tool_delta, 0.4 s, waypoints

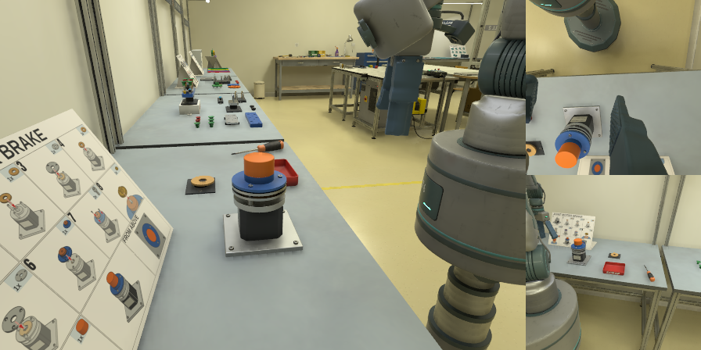R 202 120 478, 0 100 0, -19 0 -98, 90. Base. Camera 376, 0 38 92, 100 0 0

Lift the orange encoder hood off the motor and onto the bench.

R473472517517496464488
